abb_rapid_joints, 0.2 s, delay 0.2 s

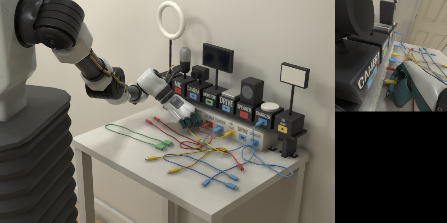R joints 41 2 28 -48 -80 148, 550 -404 11, 34 -34 -88, -60 -80 7, 0, tips 17 35 105, 19 55 109, 7 45 63, -10 43 56, -22 42 51. Torso joints 422. Base. Camera -1089 -732 809, 88 23 -41, 26 -97 1
MoveAbsJ [40.7,2.3,28.4,-47.9,-79.7,147.8], vmax, fine, tool0;
g_MoveTo 0.1;
Set_thumb [16.8,34.7,105.5];
Set_index [18.7,54.6,108.7];
Set_middle [6.8,45.1,63.0];
Set_ring [-10.1,43.0,56.0];
Set_little [-21.8,41.7,50.9];
Set_torso [422.0];
Set_base [0.0,0.0,0.0];

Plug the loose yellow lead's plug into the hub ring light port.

MoveAbsJ [42.6,2.1,25.6,-48.1,-79.3,148.5], vmax, fine, tool0;
g_MoveTo 0.0;
Set_thumb [20.8,57.8,90.4];
Set_index [24.7,29.6,88.7];
Set_middle [6.8,45.2,63.1];
Set_ring [-10.2,43.3,55.8];
Set_little [-20.9,40.9,50.7];
Set_base [0.1,0.0,0.0];
